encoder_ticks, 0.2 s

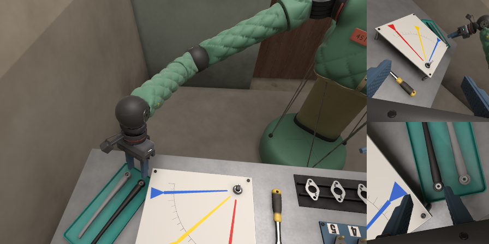R joints 62 35 -41 77 -121 91 17, 995 -331 120, 32 16 -93, 15 -98 -12, 49. L joints 50 53 -34 132 64 -60 -134, 698 156 299, 64 -63 -44, -51 -78 37, 110. Torso joints 535. Camera 1088 7 749, -41 -45 -79, -69 72 -6
2750,2449,1582,2923,668,3085,2247,49,2615,2656,1659,3547,2771,1363,519,110,535

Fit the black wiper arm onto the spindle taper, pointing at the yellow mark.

2743,2455,1579,2918,674,3085,2234,39,2615,2656,1659,3547,2771,1363,519,110,535
